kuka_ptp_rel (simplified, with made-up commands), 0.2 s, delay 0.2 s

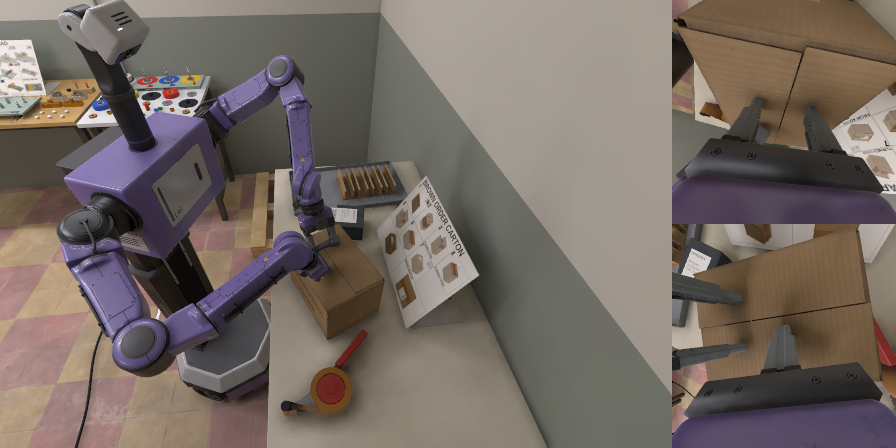R joints 73 39 101 104 56 71 -3, 536 -23 193, 27 47 -84, 75 -65 -12, 0. L joints 126 25 43 113 -76 -37 46, 505 49 192, 32 -29 -90, 69 72 1, 60. Torso joints 809. Base. Camera 708 -557 961, -18 67 -72, 96 27 1

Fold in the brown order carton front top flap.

R: PTP_REL {A1 4.48, A2 0.28, A3 -1.70, A4 -7.18, A5 4.82, A6 6.01, A7 -11.96}
R: GRIP(59.5)
L: PTP_REL {A1 -0.12, A2 0.11, A3 -0.01, A4 -0.10, A5 0.07, A6 0.01, A7 -0.24}
L: GRIP(60.0)
